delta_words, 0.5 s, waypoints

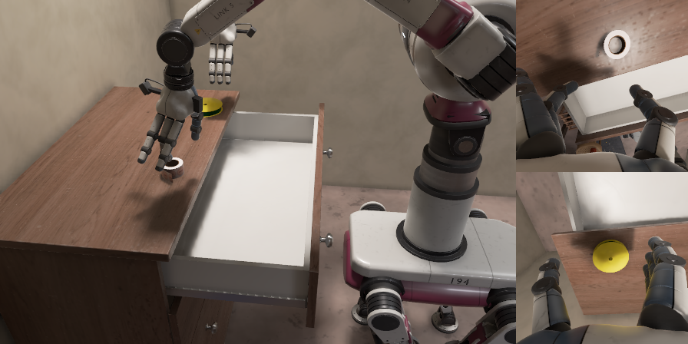R -106 470 1285, -1 100 1, -15 1 -99, 126, tips 0 -76 145, 23 74 147, 0 74 147, -23 74 147. L -179 486 862, -9 99 7, 49 -2 87, 79, tips 0 52 145, 23 -102 130, 0 -44 147, -23 -102 130. Camera 755, -1 55 84, 100 2 0

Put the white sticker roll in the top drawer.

R right 24 up 15 away 5 tipaway 0t500500500i500500500m500500500r500499500 L left 35 down 46 away 52 tipaway 1 cw 8 tipleft 3 open 1t500498500i500501500m500496500r500501500
